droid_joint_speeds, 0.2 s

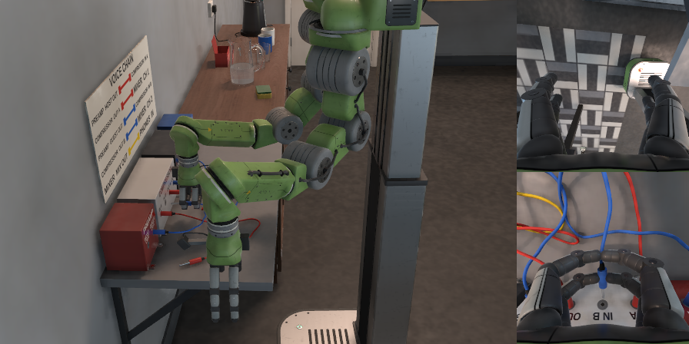R joints -22 -1 37 67 132 129 68, 483 -67 53, 1 0 -100, 5 100 0, 0, tips 19 -8 131, 18 5 131, -18 11 130, -18 -12 130. L joints 54 -15 82 46 118 151 154, 332 503 210, 0 0 -100, 0 -100 0, 126, tips 18 74 147, 18 -74 147, -18 -74 147, -18 74 147. Torso joints 747. Base. Camera 237 1368 962, 2 -87 -48, -100 -1 -3

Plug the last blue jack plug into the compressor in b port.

[0.05, 0.15, -0.08, -0.09, 0.06, -0.11, 0.04, 1.00, 0.000, 0.000, 0.000, 0.000, 0.000, 0.000, 0.000, 0.000, 0.000, 0.000, 0.000, 0.000, 0.00, 0.00, 0.00, 0.00, 0.00, 0.00, 0.00, 0.00, 0.000, 0.000, 0.000, 0.000, 0.000, 0.000, 0.000, 0.000, 0.000, 0.000, 0.000, 0.000, 0.000, 0.000, 0.000, 0.00]
